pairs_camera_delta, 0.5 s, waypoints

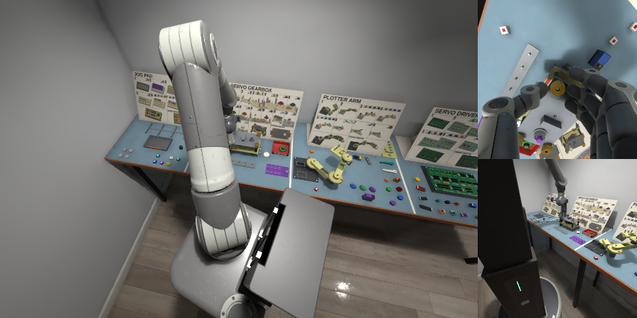R -59 -111 991, -1 53 85, -34 -80 50, 30, tips 0 -27 176, 30 25 178, 0 26 178, -30 25 178. Base. Head -64 56. Camera 874, 0 -56 -83

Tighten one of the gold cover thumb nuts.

position x=+0 y=-1 z=+0 rotation rx=-0.3 ry=-34.3 rz=-50.5 grip=-1 thumb thumb_x=+0 thumb_y=+0 thumb_z=+0 index index_x=+0 index_y=+0 index_z=+0 middle middle_x=+0 middle_y=+0 middle_z=+0 ring ring_x=+0 ring_y=+0 ring_z=-1 | base forward=+0 left=+0 turn_left=+0.0
